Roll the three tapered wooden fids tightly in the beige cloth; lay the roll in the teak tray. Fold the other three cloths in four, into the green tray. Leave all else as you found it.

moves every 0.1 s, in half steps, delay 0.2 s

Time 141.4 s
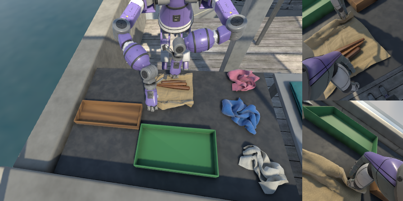C558 R484705368507599513489514402012t515533625i521561626m504561625r488561622e443630445 L512702431497584554511447584031t515476624i521430625m504430625r487429622e591634435

Rt500498500i500502500m500502500r500502500
hold
Rm500501500
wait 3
R500494500t500499500i500501500m500501500 L502494500498500500500t500502500i500498500m500498500r500499500
R500484500t500498500i500502500r500501500 L506486498496500500500t500504500i500497500m500497500r500497500
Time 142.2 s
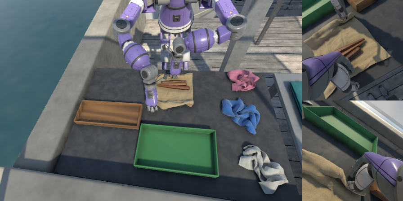C558 R484705368507599513489514402021t515529624i521565626m504565625r487566622e443630445 L512702431497584554511447584031t515476624i521430625m504430625r487429622e591634435

R500476500e498482498 L508478497492500499500t500504500i500496500m500496500r500496500
R500472500t500498500i500502500m500502500r500502500e498480498 L510476495488500499500
R500472502e496480500 L515476491486500499500t500505500i500495500m500496500r500495500
R498470504t500498500i500502500m500502500r500502500 L517480487486500499500t500503500i500497500r500498500
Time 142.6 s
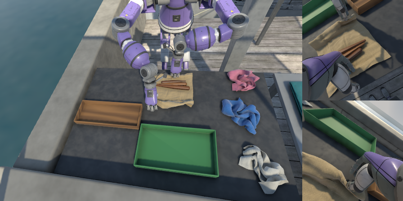C558 R484703368507599513489514402024t515527624i521566626m504566625r487566622e443628446 L513699430497586551511449586037t515479624i521428625m504427625r487427622e592632435

R498472506i500501500 L517486485484500499500t500506500i500495500m500495500r500495500
R498472506t500498500i500501500m500502500r500502500 L519490481482500501500t500502500i500498500m500498500r500498500
R495474516i500501500m500501500 L522494471478500500500t500506500i500494500m500494500r500494500
R492476528t500498500i500502500m500502500r500502500 L525498462476498500500t500502500i500498500m500498500r500498500
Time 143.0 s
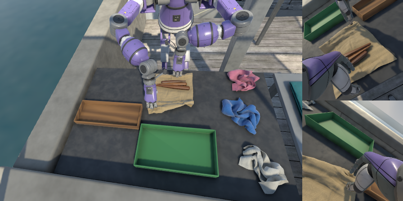C558 R483696368507599513489514402028t515526624i521568626m504568625r487568622e441624446 L517695427497591541510459591045t515483624i521423625m504423625r487423622e595629436

R489476537498498502500m500501500 L527500452474498500500t500506500i500494500m500494500r500494500
R489480545m500501500 L528500448474498500500t500502500i500499500m500498500r500498500
R490480551498498500500r500501500 L526500448474498502500t500506500i500494500m500494500r500494500e523496510
R490482557498498500500t500498501i500501500m500501500r500501500 L524502448474498502500t500502500i500499500m500499500r500499500e518494507
